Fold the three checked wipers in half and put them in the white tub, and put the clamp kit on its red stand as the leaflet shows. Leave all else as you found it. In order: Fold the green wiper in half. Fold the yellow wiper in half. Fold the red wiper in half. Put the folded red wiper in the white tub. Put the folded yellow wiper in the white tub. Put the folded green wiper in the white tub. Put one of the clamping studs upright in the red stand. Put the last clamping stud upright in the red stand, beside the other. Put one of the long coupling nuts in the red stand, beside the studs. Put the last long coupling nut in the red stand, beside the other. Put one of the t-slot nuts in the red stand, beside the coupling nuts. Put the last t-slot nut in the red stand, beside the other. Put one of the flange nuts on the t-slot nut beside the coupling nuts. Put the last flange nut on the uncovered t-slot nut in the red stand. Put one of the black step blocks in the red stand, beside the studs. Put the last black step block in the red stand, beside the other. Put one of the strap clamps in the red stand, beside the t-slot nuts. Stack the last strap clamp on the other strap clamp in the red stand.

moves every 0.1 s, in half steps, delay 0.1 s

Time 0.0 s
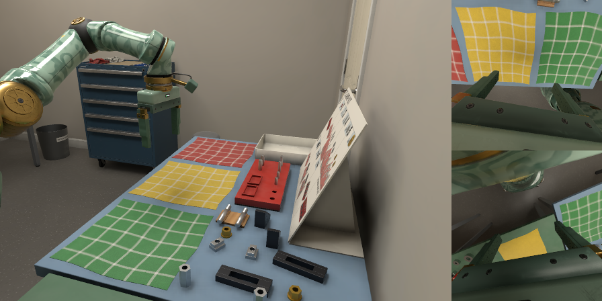C521 R393553347500600500546500589110e392514276 L460566442499600500455500411110e401504484

hold
E501490
E503465
E505436
E506416
E506417
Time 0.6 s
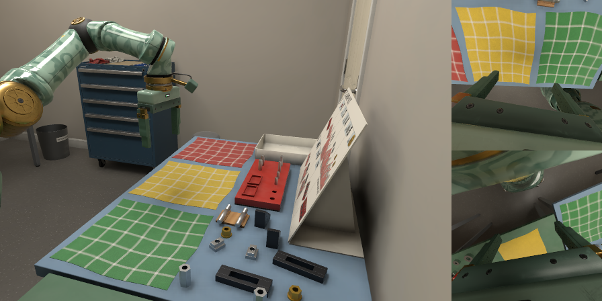C521 R393553347500600500546500589110e392514276 L460566442499600500455500411110e401504484

E504440
hold
hold
hold
hold
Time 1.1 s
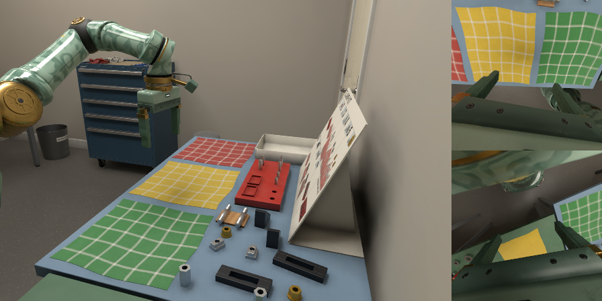C521 R393553347500600500546500589110e392514276 L460566442499600500455500411110e401504484

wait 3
B500502501
B499507502
R499500502 L499500502 B497513503
B496518505
B495524507
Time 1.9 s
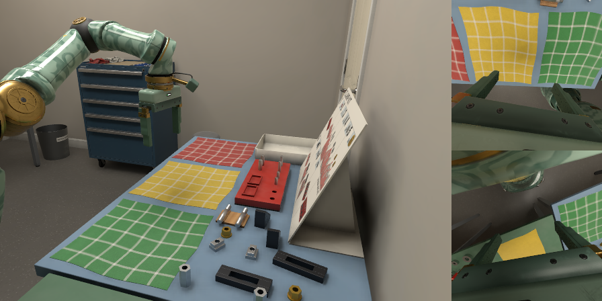C521 R394553350500600500545500589110e393514279 L460566445499600500456500410110e402504487

B493529508
B492534510
B492538511
R499498502 B491542512
B490545513
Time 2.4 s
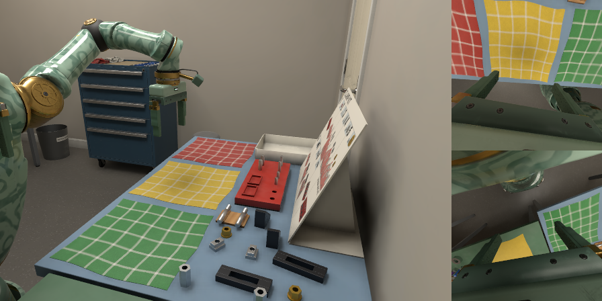C521 R399553369500600500542500591110e401514298 L462566466499600500459500409110e402504506

B490547514
B489549514
B489550514
B489551514
B489549514
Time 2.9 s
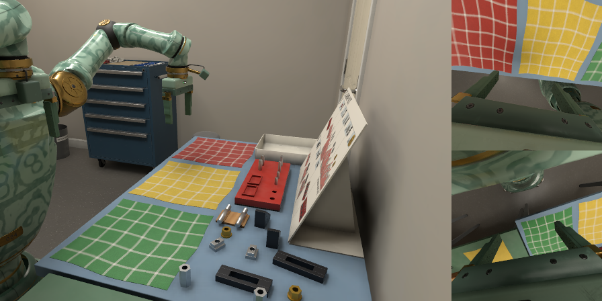C521 R405553398500600500538500593110e411514327 L464566498499600500463500407110e402504535

B489550514
B490547514
B490545513
B490542512
B492538511
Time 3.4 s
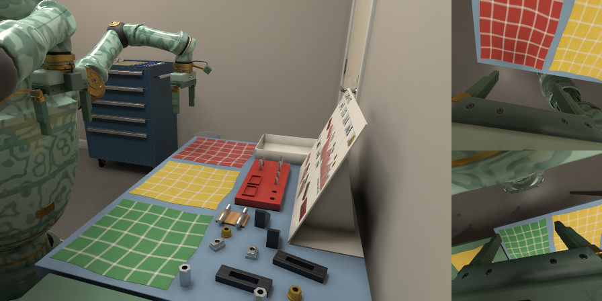C521 R410553427500600500533500595110e420514357 L464566530499600500468500405110e400504564

B493534510
B494529508
B495524507
B496518505
B497513503
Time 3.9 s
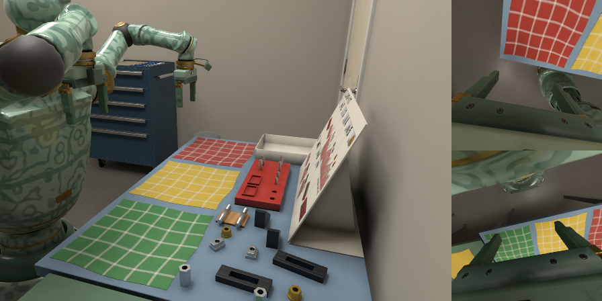C521 R413552447500600500529500596110e425514377 L463566552499600500471500404110e398504583

B498507502
hold
hold
hold
hold
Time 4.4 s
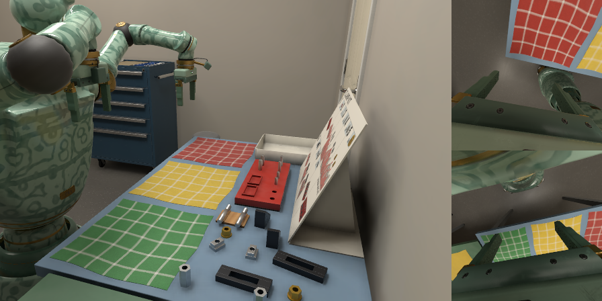C521 R413552451500600500529500596110e425513381 L462566556499600500472500404110e397504587

hold
hold
E498501
E482504
E453511
E419518
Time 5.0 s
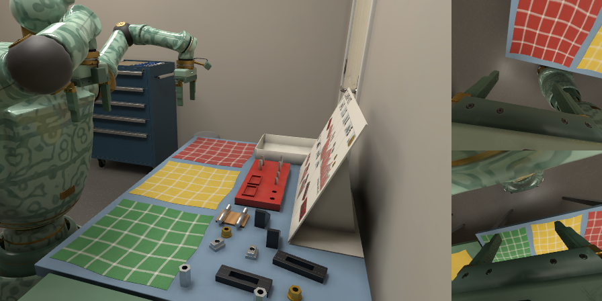C521 R413552451500600500529500596110e425514381 L462566556499600500472500404110e397504587

E395523
E387525
E399522
E428515
hold
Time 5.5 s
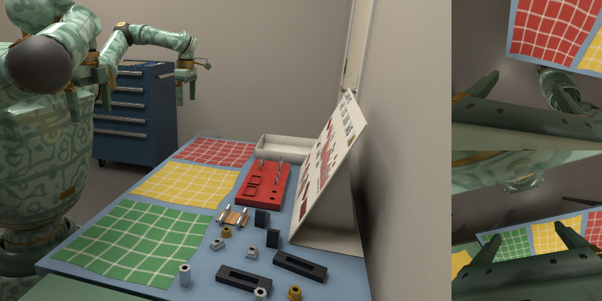C521 R413552451500600500529500596110e425514381 L462566556499600500472500404110e397504587

hold
hold
hold
hold
hold
R501500496500502500495
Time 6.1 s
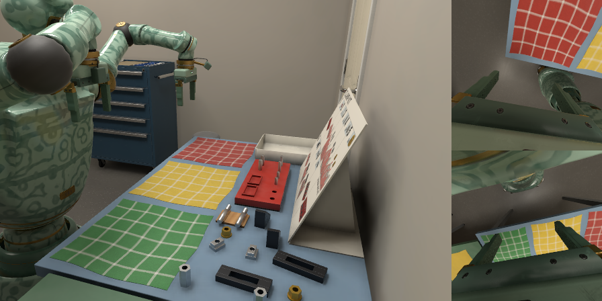C521 R413552451500600500529500596110e425514381 L462566556499600500472500404110e397504587

R509508479500514500500
R518516459500526500495
R523520448500530500500
R525520446500532500495
R525520448500532500500
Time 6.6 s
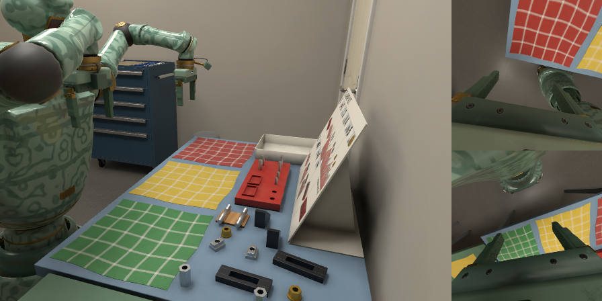C521 R417555444500600500543500590100e423517373 L462566556499600500472500404110e397504587

R525520448498532500495
R525520446498532500500
R523520448500532500495
R523520448500532498500
R525520448498532498496
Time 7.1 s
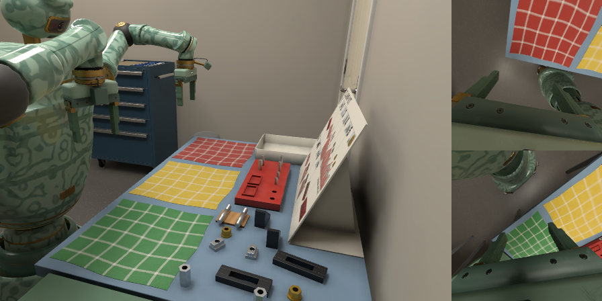C521 R424561430500600501568500573085e417522358 L462566556499600500472500404110e397504587

R525520448498532500500
R525520448500532500495
R525520448500532500500e471522464
R525520448500532500495e471524466
R525520448498532498500e471520470
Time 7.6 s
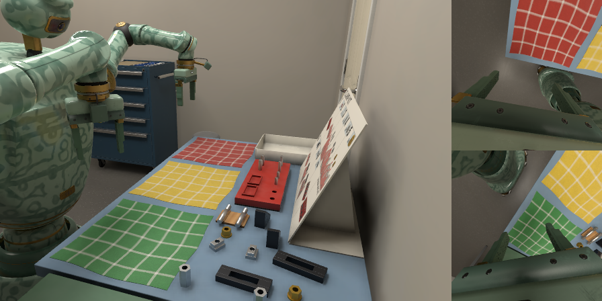C521 R431567415500600501587500550076e409527347 L462566556499600500472500404110e397504587

R525520448498532498495
R523520448500532500500
R525520448500532500495
R525520448500532500500
R525520448498532498495
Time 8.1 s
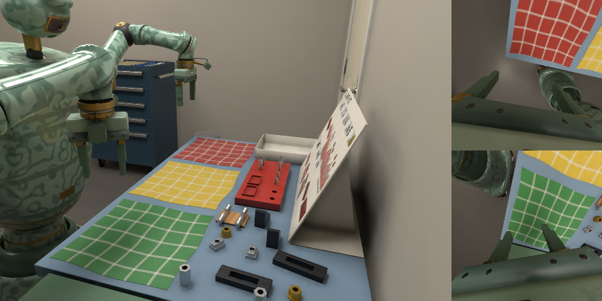C521 R438573401500600501598500522061e401532340 L462566556499600500472500404110e397504587

R525520448498532498500
R525520448500532500495
R525520448500532500500
R525520450498530498495
R525520448498532498500
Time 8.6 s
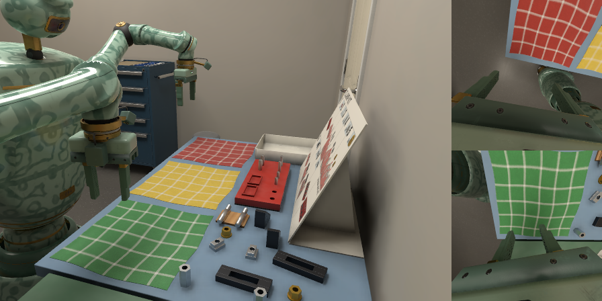C521 R445578387500600500600500492051e395536335 L462566556499600500472500404110e397504587

R523518450500530500500
R514510468500518500500
hold
hold
hold
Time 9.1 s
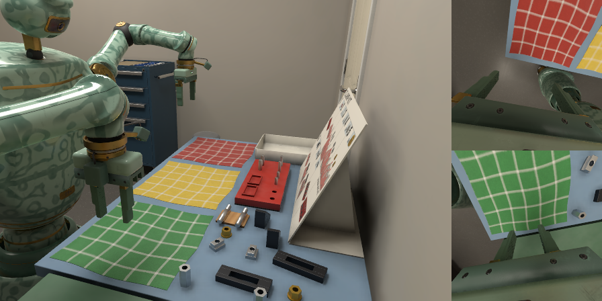C521 R450582378500600500596500472046e392538334 L462566556499600500472500404110e397504587

R500500500
hold
hold
L502502500498500500500
L506508499496502499500
R500498500500502500500 L510514497493504497500e508528513
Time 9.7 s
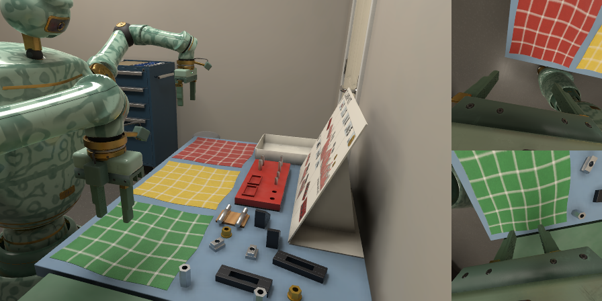C521 R450582378500600500596500472046e392538334 L463567556499600499472499404110e397504587

L515520494492506497500e513542518
L521526491489508495500e519552520
R498500502 L528532484485510496500e525558519
L533536475485514494500e533568518
L538542466485516494500e540576514
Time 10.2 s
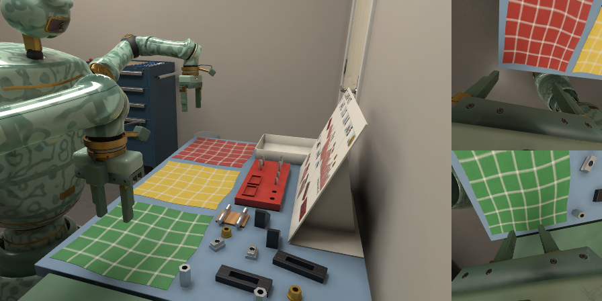C521 R450582378500600500596500472046e392538334 L468574553502599489465490407110e401515592

L544544455483520494500e548582509
L548544441483522492500e559588500
L552544424484526490500
L554540408484530490500
R500500498 L549536392485532492500e583578462
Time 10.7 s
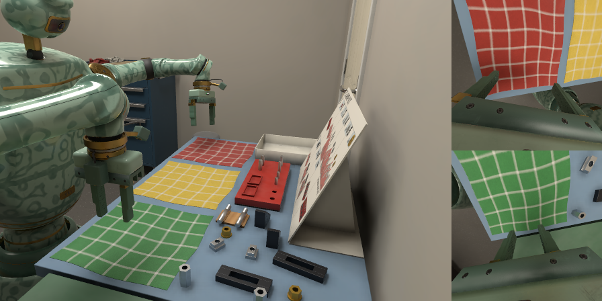C521 R450582378500600500596500472046e392538334 L481586538504596473445480419110e416538593

L547528374485536492500e595566444
L538518355487538494500e597554432
L524508343487540496500e599542415
L509498333490542497500e599528401
L494490331492544499500e594512392
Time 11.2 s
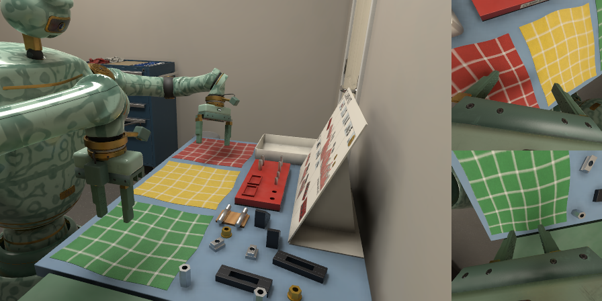C521 R450582378500600500596500472046e392538334 L491592500495592461420473446110e442555576

L481484335496544501500e584496383
L470478343502544498500e573482376
L459474350505544493500e561470374
L452474363509542491500e547460376
L448474376510540488500e535452378
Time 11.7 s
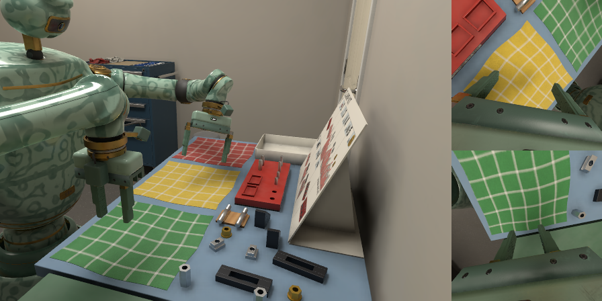C521 R450582378500600500596500472046e392538334 L484587458482593467405475482110e463553544

L446476391514538486500e522448382
L448478406516534486500e509446390
L450482420516530484500e500448399
L454486434514526484500e492452412
L460488443514524484500e486458419
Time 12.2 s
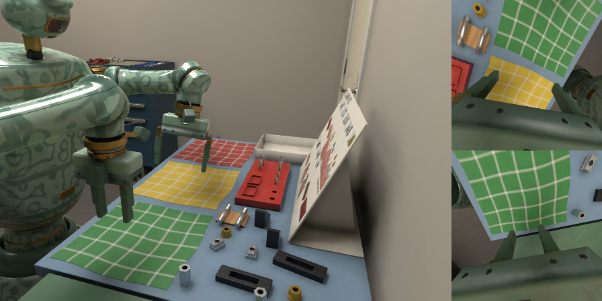C521 R450582378500600500596500472046e392538334 L471582432487598487401489512110e468539513

L465490454512520484500e483458436
L471494466512516486500
L478494475508512489500
L483496482507510491500
L490496489503506493500
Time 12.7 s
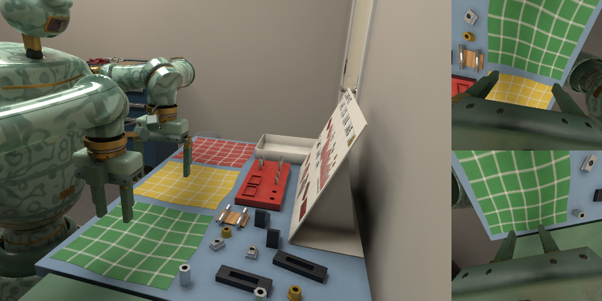C521 R450582378500600500596500472046e392538334 L463580422498600499404498527110e464529496

L495496495
L498498498
hold
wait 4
L498498502
hold
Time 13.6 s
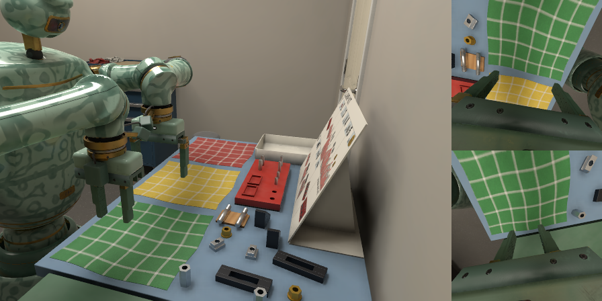C521 R450582378500600500596500472046e392538334 L463580421500600500404500528110e463528494

hold
hold
R498516498 L498518500502500500484
R497532496 L498536498502500500468
R497540494 L498546498
R495538497 L498546498500500500484
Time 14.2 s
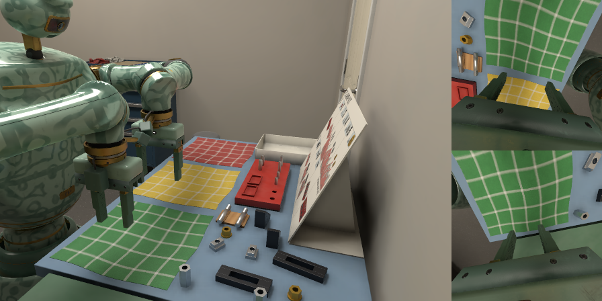C521 R450586377500600500596500472046e392540334 L462584421500600500404500528078e463531493

R495538497 L498544500
R497538494 L496544499500500500484
R497538494500498498500 L498542498
R495536497 L498540498
R496532499 L498536500
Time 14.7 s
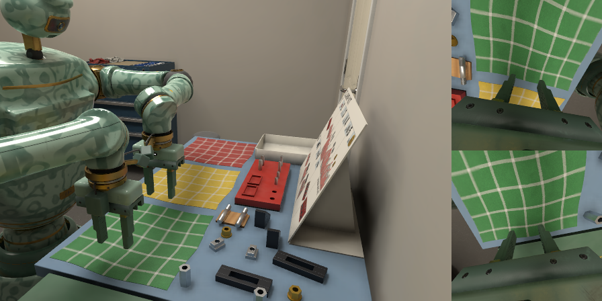C521 R449597376500600500596500472046e390545333 L462596420500600501404499528046e464539493

R498528500 L498532500
R500518500 L498518500
hold
hold
hold
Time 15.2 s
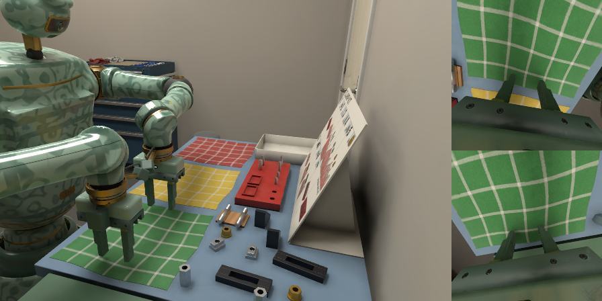C521 R449603375500600500596500472046e389548333 L462603420500600501404500528046e464543492

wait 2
R498500500 L500502500
R498502500 L500504500
R498504500 L498504500
R500506500 L498504500
R500506500 L498504502
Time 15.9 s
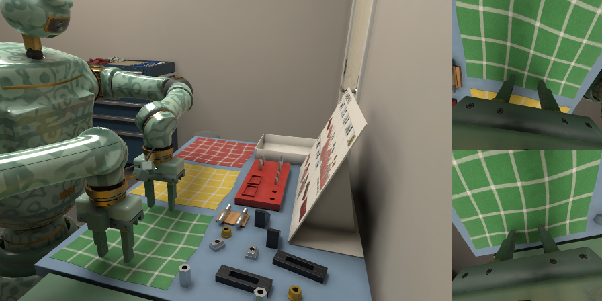C521 R449603375501600500596499472046e389548333 L462603420500600501404500528046e464544492

R498504500 L500506502
R498504500 L500504500
R498504500 L500504500
R500504502 L498504500
R500504502 L498506500
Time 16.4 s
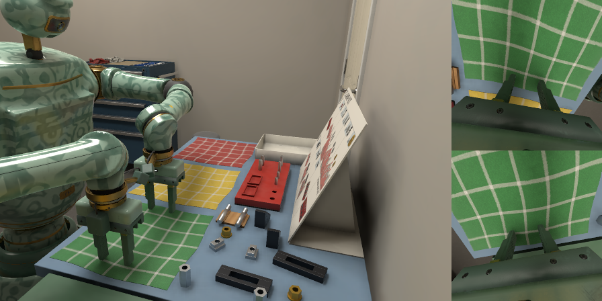C521 R449605375500600500596499472046e389549333 L462605420500600501404500528046e464545492

R498504500 L498506500
R498504500 L500504500
R498504500 L500504500
R500506500 L498504500
R500506500 L498506500
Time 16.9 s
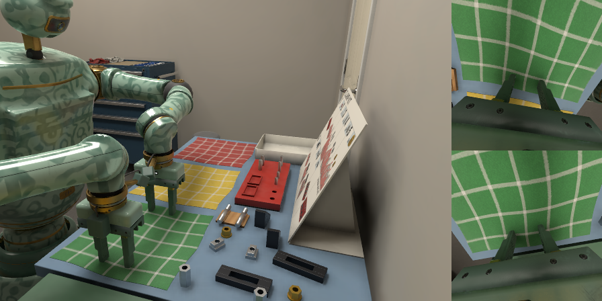C521 R449606375501600500596499473046e389550333 L462607420500600501404500528046e463546492

R500506500 L500506500
L500506500
L500504502
L500506500
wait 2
R500504500500500500494 L500504502500500500494
hold
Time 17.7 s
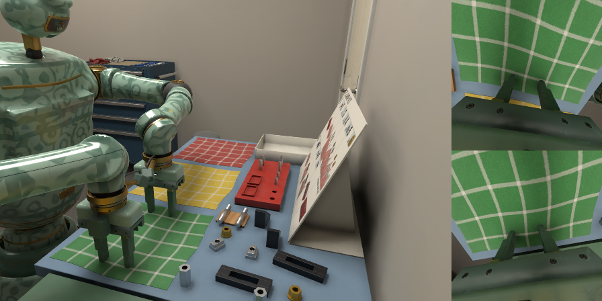C521 R449607375500600500596500472046e389550333 L462608420500600501404500528046e463547492

hold
hold
R500506500500500500494 L502504500500500500494
hold
R500504500
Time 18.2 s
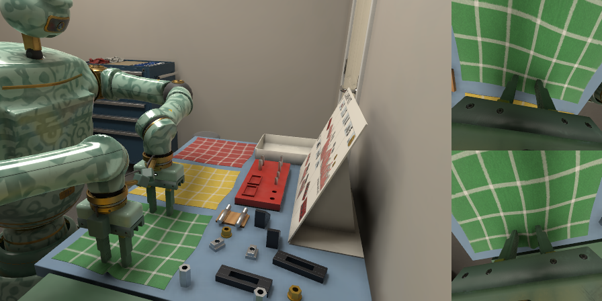C521 R449607375500600500596500472035e389550333 L462608420500600501404500528035e463547492

hold
R500506500500500500494 L500506500500500500495
hold
R500504500 L500504500
hold
R500506500500500500495 L500504502500500500494
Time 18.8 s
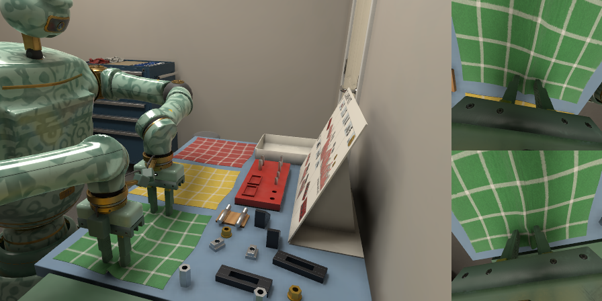C521 R449607375500600500596500472030e389550333 L462608420500600501404500528030e463547492

hold
R500504500
hold
R500504500500500500494 L500506500500500500494
R498506500
hold
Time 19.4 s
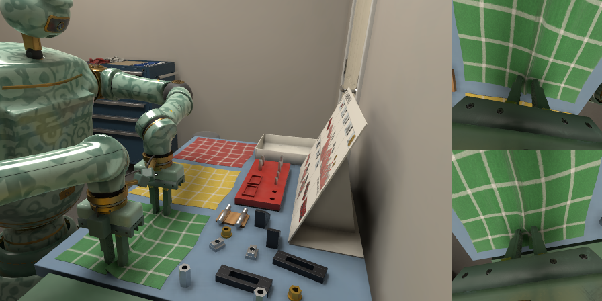C521 R449607375500600500596500472020e389550333 L462608420500600500404500528020e463547492

L500504500
R500504500500500500495 L500504500500500500494
hold
R500506500
hold
R500506500500500500494 L500506502500500500495
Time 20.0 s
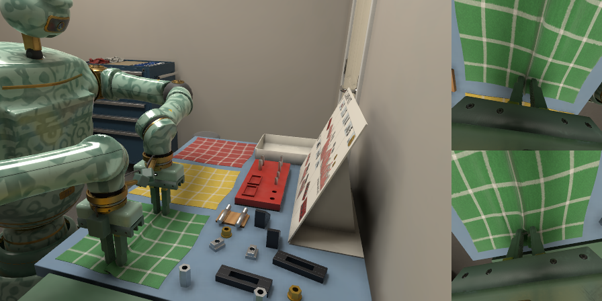C521 R449607375500600500596499472015e389550333 L462607420500600500404500528014e463547492

hold
R500504500
hold
R500506500500500500497 L500504500500500500497
hold
R498506500500500500503 L500504502500500500504
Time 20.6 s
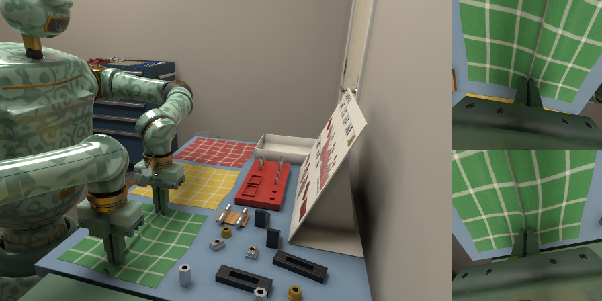C521 R449607376501600500596499472005e389550333 L462607420500600500404500528004e463547492

hold
R500506500500500502495 L500506502500500502495
hold
hold
R498504498
hold
hold
R498506500 L498504502
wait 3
R500492498 L500490500
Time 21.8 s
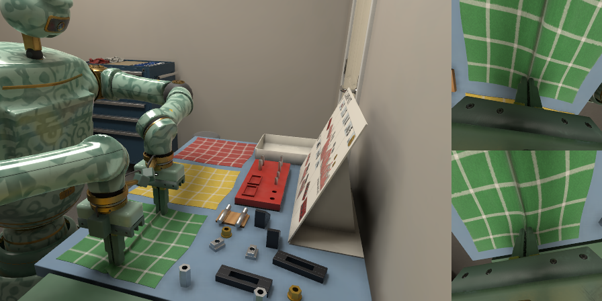C521 R449607376500600500596500473002e389550333 L462607420500600500404500528002e464547493

R500476498 L500476500
R500466500500502500500 L500466500
R500462500 L500462502
R500464500 L502464502
R502464500 L502464500
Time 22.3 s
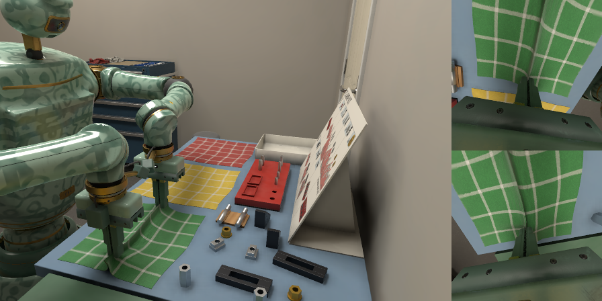C521 R449601375500600500596500472002e390547333 L462601420500600500404500528002e464543493

R502466500 L502464500
R504464497 L502464500
R508462497 L506464499
R512462496 L512464496
R514464496500500500500 L514462496
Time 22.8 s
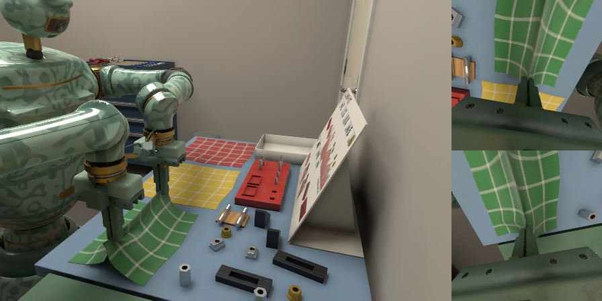C521 R450591375500600500596500472002e390542333 L463592420499600500404499528002e463536492

R516464496 L514462496
R516462496 L516462496
R516462496 L518462495
R517464494 L518464495500498498500
R519468493 L520468495
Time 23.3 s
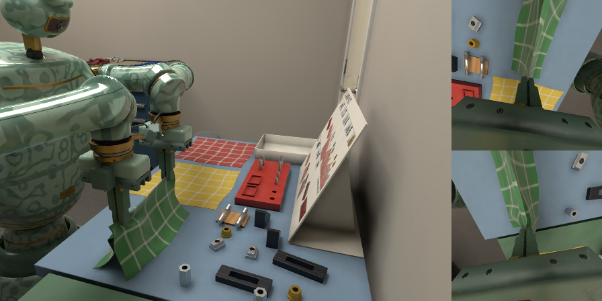C521 R454581374500600500596500472002e393537335 L467582418499600500404499528002e462530491

R523476493 L523476495
R527482492 L527482494
R531486490 L531488492
R533490489 L533490491
R533492489 L531492492
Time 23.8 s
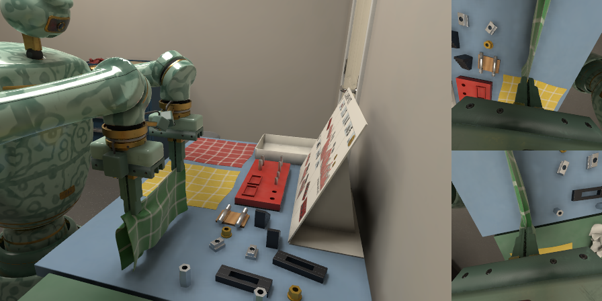C521 R461575372499600501596501472002e398532338 L474576416500600500404500528002e460528487

R529492490 L529494492
R517494494 L520496495
hold
hold
hold
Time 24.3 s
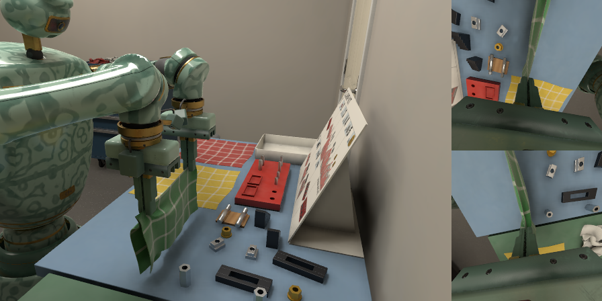C521 R467574370500600500596501472002e401531340 L480575415500600500404500528002e458528483

hold
hold
hold
hold
hold
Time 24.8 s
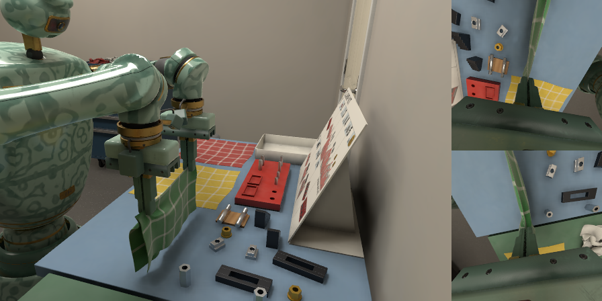C521 R467574370500600500596500472002e401531340 L480575415500600500404500527002e459528483

hold
hold
hold
hold
hold
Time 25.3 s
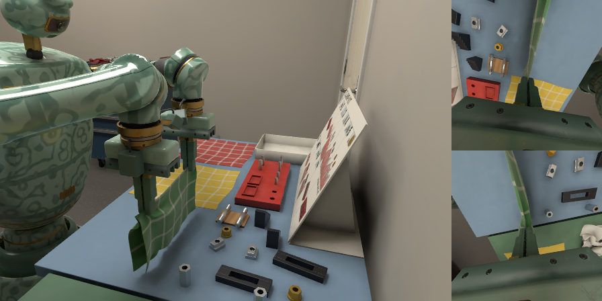C521 R467574370500600500596500472002e401531340 L480575415500600500404500527002e459528483

hold
hold
hold
hold
hold
